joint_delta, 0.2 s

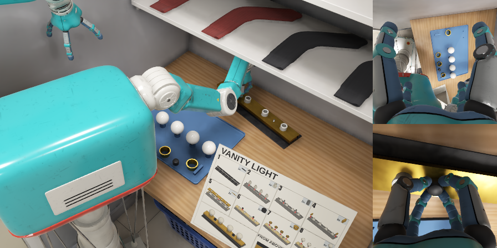R joints 2 48 45 62 30 -99 156, 220 -761 49, -1 -1 -100, -89 45 0, 19, tips 0 -16 123, 16 0 122, 0 17 122, -16 0 122. L joints 155 22 -92 88 136 -67 -122, 273 -140 510, 32 -19 -93, 78 -50 37, 126, tips 0 73 123, 73 0 123, 0 -73 123, -73 0 123. Torso joints 557. Base. Camera -698 70 1157, 58 -36 -73, -51 -86 2

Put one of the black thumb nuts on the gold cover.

R497507492496512499454499t500499500i501500500m500501500r499500500 B500500500
